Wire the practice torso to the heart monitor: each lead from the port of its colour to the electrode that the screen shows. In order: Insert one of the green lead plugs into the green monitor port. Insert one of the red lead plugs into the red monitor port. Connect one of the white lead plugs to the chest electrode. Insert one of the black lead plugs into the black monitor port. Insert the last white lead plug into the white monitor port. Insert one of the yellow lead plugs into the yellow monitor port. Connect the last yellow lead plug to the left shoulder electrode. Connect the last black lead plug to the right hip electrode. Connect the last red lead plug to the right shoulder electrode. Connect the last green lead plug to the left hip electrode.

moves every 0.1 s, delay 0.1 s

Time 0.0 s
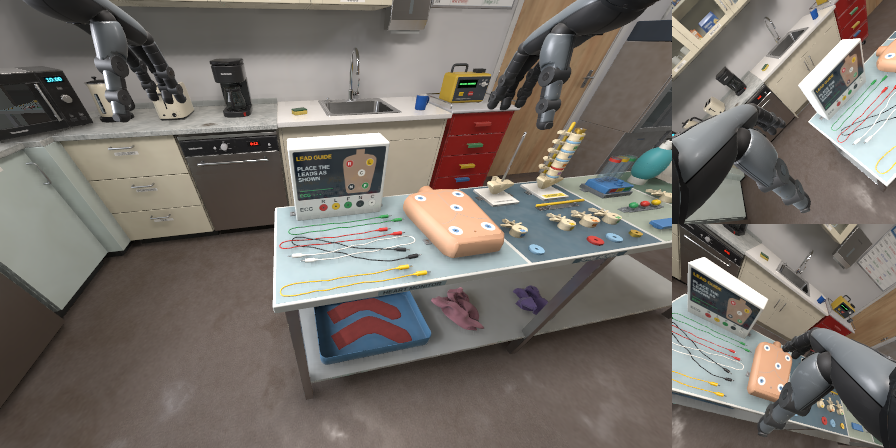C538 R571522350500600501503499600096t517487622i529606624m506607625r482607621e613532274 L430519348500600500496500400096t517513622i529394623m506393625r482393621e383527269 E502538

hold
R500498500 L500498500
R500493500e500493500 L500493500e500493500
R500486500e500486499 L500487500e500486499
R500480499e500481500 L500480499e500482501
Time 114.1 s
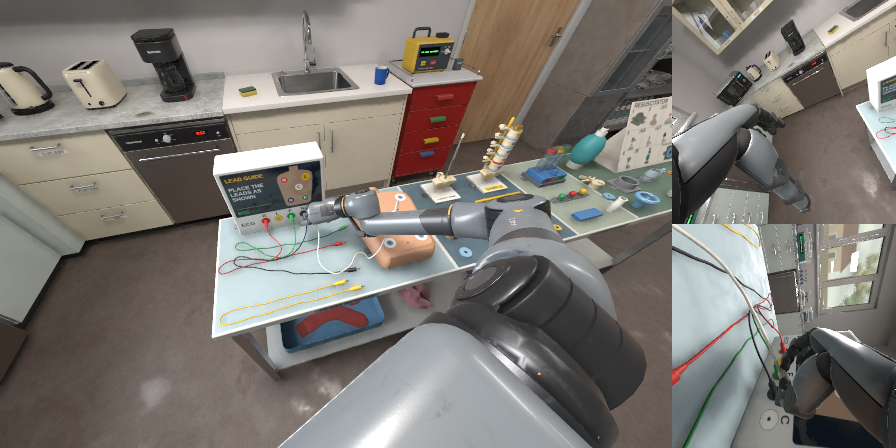C547 R480646392463571560408482465000t517535607i525557609m506546563r486543556e581579323 L371516283500600500558500419096t517513622i529394623m506393625r482393621e383524191 E464547

R509515513499517495500t504516492i499484489
R505511511499511497500t504518491i499482488
R502507507500505499500t505520489i499481485
R499503504t504516492i499484488
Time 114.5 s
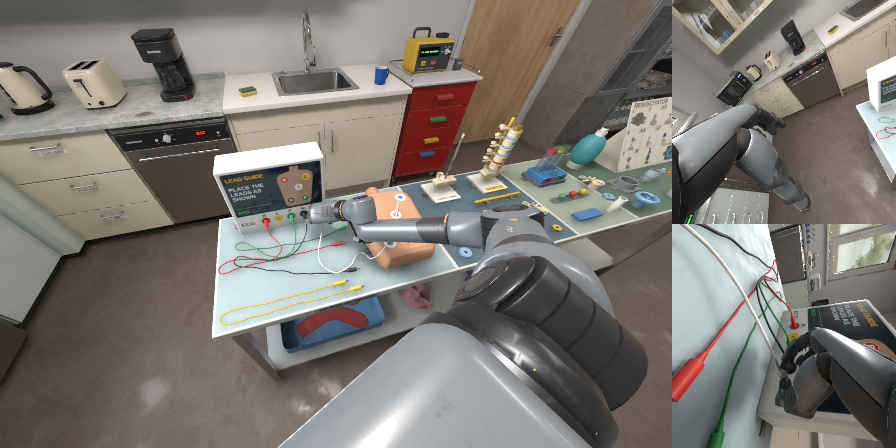C547 R484653398482574565402487487000t516535607i525557609m506546563r486543556e580584322 L371516283500600500558500419096t517513622i529394623m506393625r482393621e383524191 E464547

R500501502t504511495i499487492m500500499
Rt503508496i499490493
hold
hold
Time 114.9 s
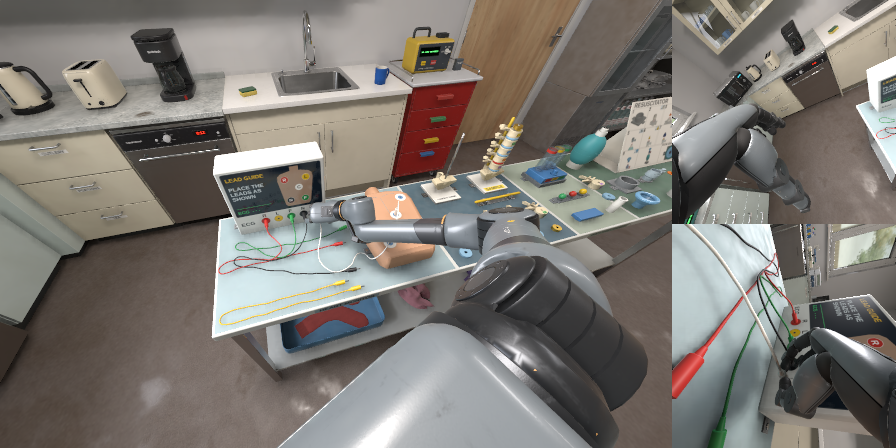C548 R484653399483573566402487488000t517535607i525557609m506546563r486543556e579585321 L371516283500600500558500419096t517513622i529394623m506393625r482393621e383524191 E464547

R499500501
R498500503501498500500
R498500504502497500500
R498500505
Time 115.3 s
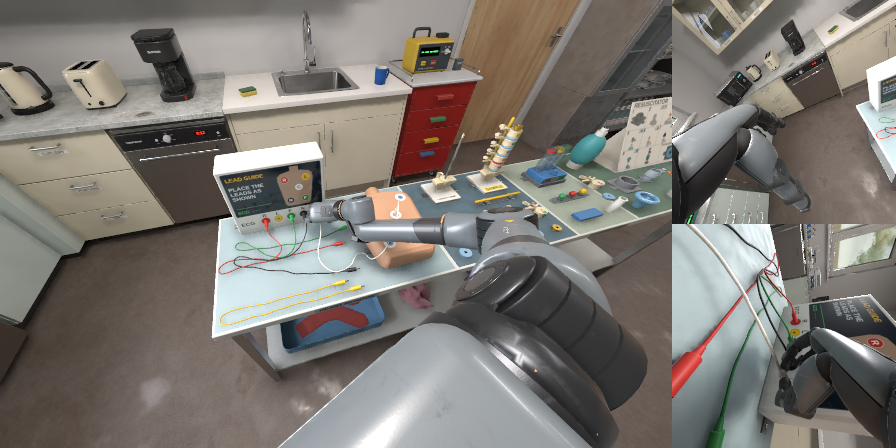C547 R484653400482573566402487487001t517534607i525557609m506545562r486543556e579585322 L371516283500600500558500419096t517513622i529394623m506393625r482393621e383524191 E464547

R498500505
R498499504
R499499504
R499500504
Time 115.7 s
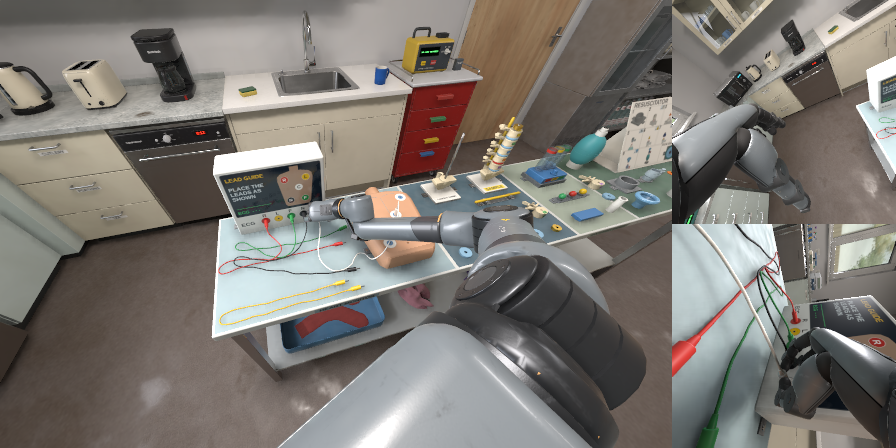C547 R483653402481572567402487485001t517534607i525557609m506545562r486543556e577585323 L371516283500600500558500419096t517513622i529394623m506393625r482393621e383524191 E464547

Rt502510496i499490493m500500501
Rt502512495i499488492
Rt503514494i499486491
Rt503516492i499484489
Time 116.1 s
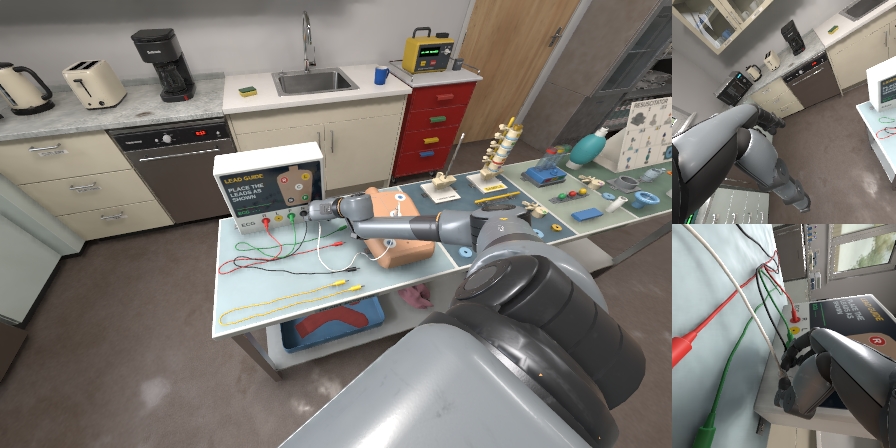C547 R483653403481572567402487485001t517534607i525557609m506545563r486543556e576585323 L371516283500600500558500419096t517513622i529394623m506393625r482393621e383524191 E464547

Rt504518491i499483488
Rt504517492
Rt503513495i499487492m500500499
Rt502509497i499491494
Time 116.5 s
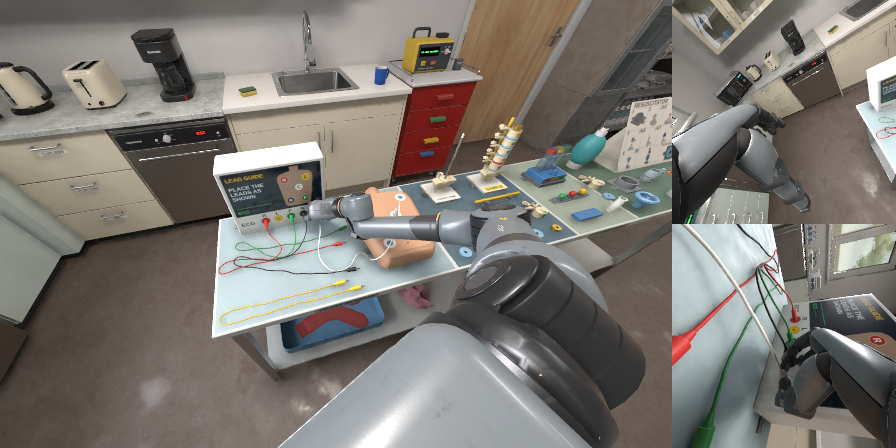C547 R483653403481572567402487485001t517534607i525557609m506546563r486543556e576585323 L371516283500600500558500419096t517513622i529394623m506393625r482393621e383524191 E464547

hold
hold
R500500501t503510496i499490493m500500501
R499500503i499489493
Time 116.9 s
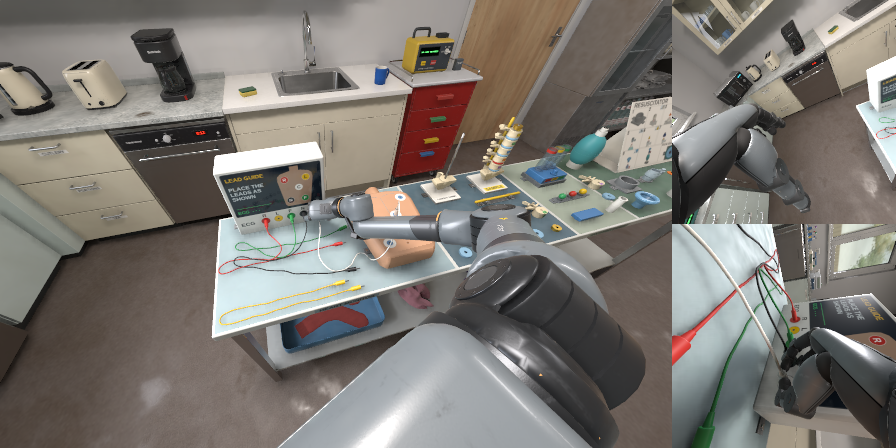C547 R483653403481572567402487485001t517534608i525557609m506545562r486543556e576585323 L371516283500600500558500419096t517513622i529394623m506393625r482393621e383524191 E464547

R498500507501500500500
R498500508501500501500t503513494i499487491
R499500509502500501500t503516492i499485489
R499501508t503519490i499484488
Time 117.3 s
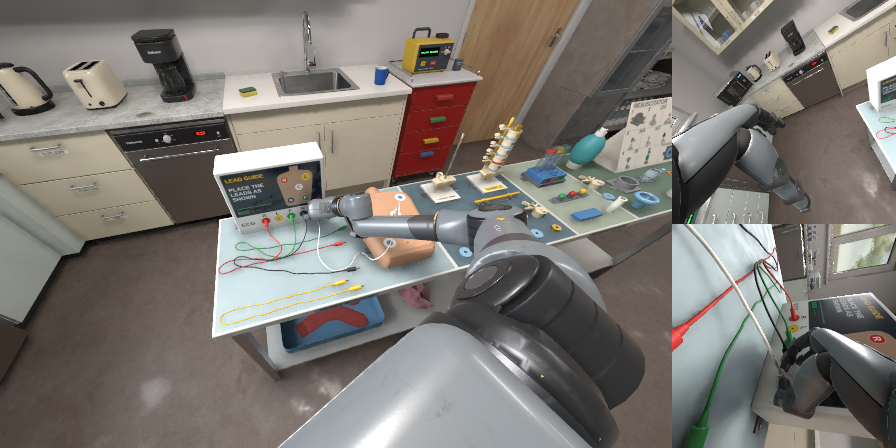C547 R482653405480571567402487485001t518534608i525557608m506546563r486543556e575586324 L371516283500600500558500419096t517513622i529394623m506393625r482393621e383524192 E464547

R499502508502500500500t503521488i498482487
R499502508t504524486i498481487
R499502508t505525485i499480486
R499502509
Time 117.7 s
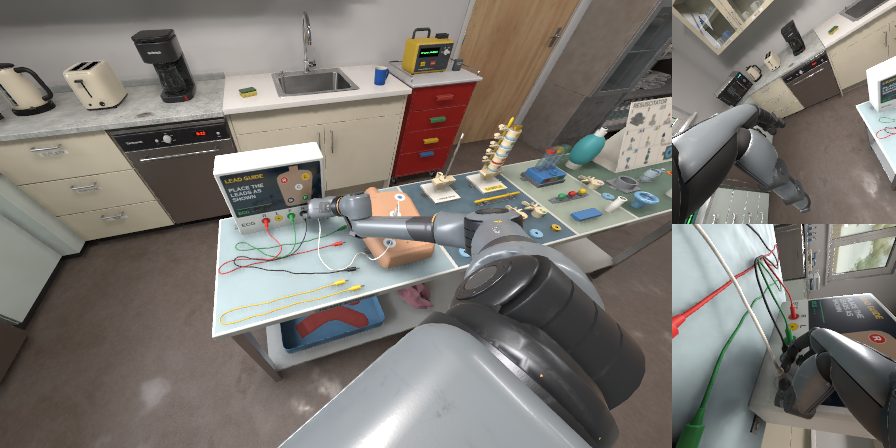C547 R481653406480570569402487484001t516534608i525556607m506546563r486543556e574588324 L371516283500600500558500419096t517513622i529394623m506393625r482393621e383524192 E464547

R499502510r500500501
hold
hold
hold
R499501503499500500500
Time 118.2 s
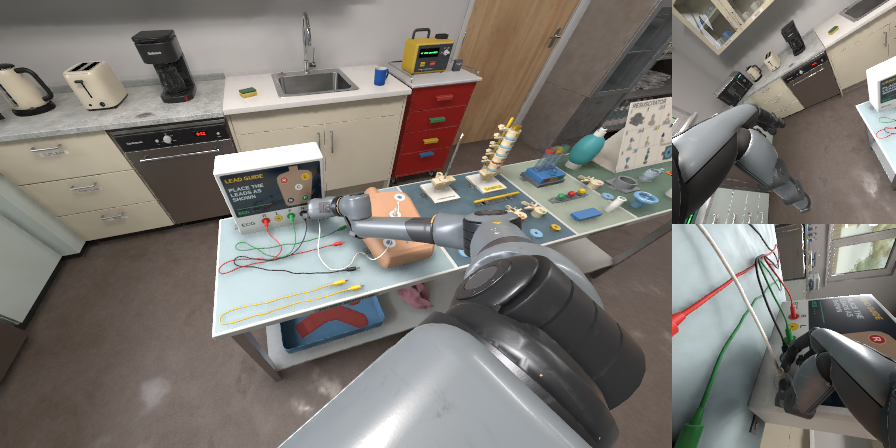C547 R481653407479569570402487484001t516534609i525556607m506546563r486543556e574588324 L371516283499600500558501419096t517513622i529394623m506393625r482393621e383524192 E464547

R500500503
R500500500
R500499497t504519489i499485491
R500500496t501507497i499494497
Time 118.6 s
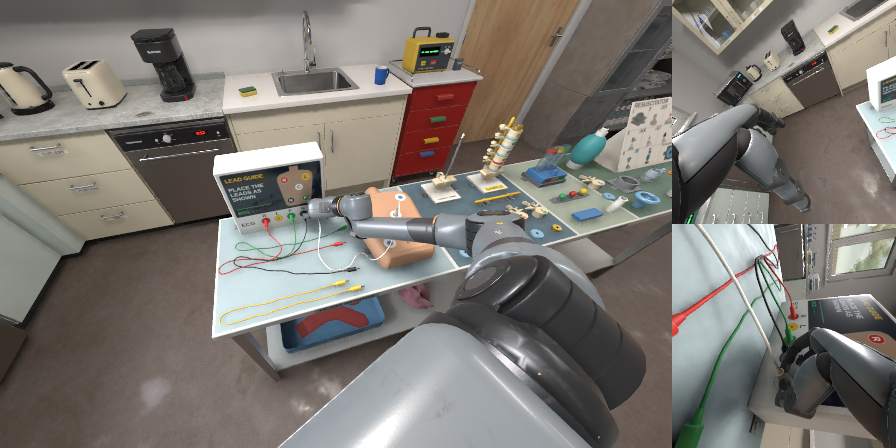C548 R482653405479569569402487484001t516534609i525556608m506546563r486543556e575588322 L371516283500600500558500419096t517513622i529394623m506393625r482393621e383524191 E464547

R500499495499500500500t500499500i500500499r500500499 L500500499
R501497493t501498500i500501499
R501495491499501500500t501497500i500503500
R503493489499505499500i501504500 L500500500
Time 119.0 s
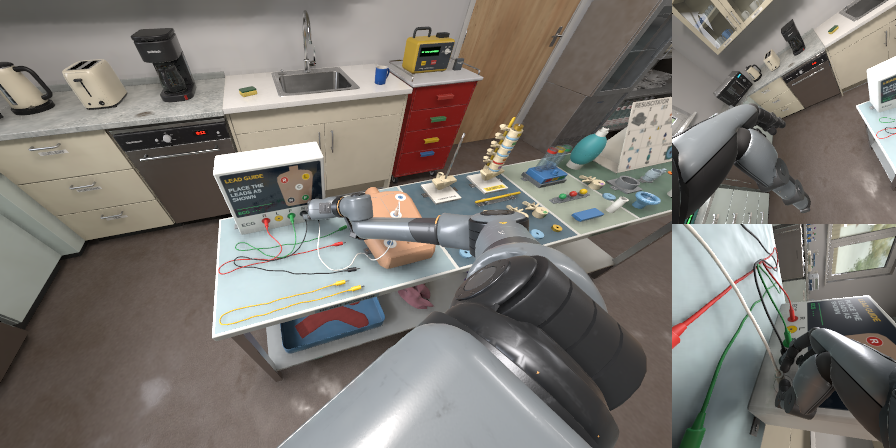C548 R482652403480570569402486485002t516532609i525556607m506546563r486543555e576587322 L371516283500600500558500419096t517513622i529394623m506393625r482393621e383524191 E464547

R505492486499510499500t501495499i501506501m500499504r500499504
R506495481499514499500t501497499m500498507r500499506
R506497478499517499500i500503501m500498507r500500507
R507498477500518500500i500502501m500500506r500499505
